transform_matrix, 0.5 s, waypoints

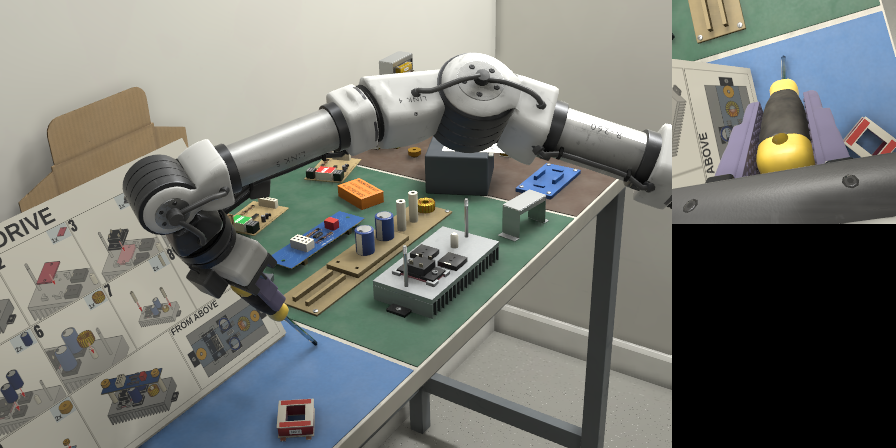R 567 490 127, 20 -51 -83, -94 -35 -1, 32. Base. Camera -306 831 697, 79 -41 -46, -49 -87 -7
matrix: 0.289 -0.936 0.202 0.567 -0.783 -0.353 -0.512 0.490 0.551 -0.010 -0.835 0.127; gripper: 0.032
base: 0.000 0.000 0.000

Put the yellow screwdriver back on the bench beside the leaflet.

matrix: 0.333 -0.937 0.109 0.550 -0.895 -0.351 -0.275 0.534 0.295 -0.006 -0.955 0.067; gripper: 0.029
